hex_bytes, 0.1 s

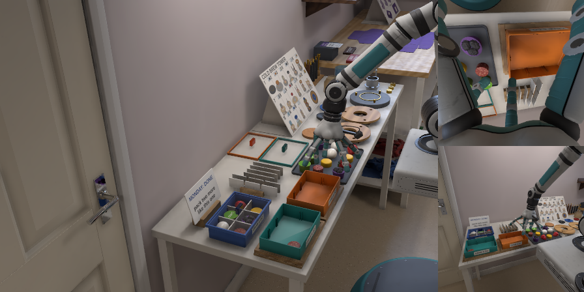R 319 876 1511, -13 98 -11, -98 -15 -11, 157, tips 0 -119 127, 112 -37 129, 68 94 130, -12 22 156, -51 -16 147. Base. Camera 988, -3 47 88, 100 6 0

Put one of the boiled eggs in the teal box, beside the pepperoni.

6B47837DA7BC7EA91A01B800800800800800800800800800800800800800800800800800800
